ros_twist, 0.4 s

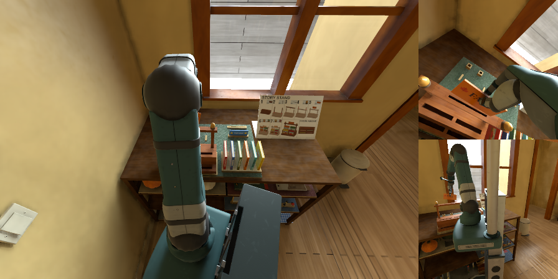R 291 -472 352, 4 26 -96, 20 -95 -25, 0, tips 15 37 124, 16 52 126, 6 45 63. Base. Head -70 47. Camera -32 98 843, 23 -64 -73, -94 -34 0

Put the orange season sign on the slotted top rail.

twist: {linear: {x: -0.004, y: -0.002, z: -0.033}, angular: {x: 0.16, y: -0.02, z: -0.18}}
gripper: {position: 0.000}
thumb: {thumb_x: 0.000, thumb_y: 0.000, thumb_z: 0.000}
index: {index_x: 0.000, index_y: 0.000, index_z: 0.000}
middle: {middle_x: 0.000, middle_y: 0.000, middle_z: 0.000}
cmd_vel: {linear: {x: 0.000, y: 0.000}, angular: {z: 0.000}}
head: {pan: 0.00, tilt: 0.00}
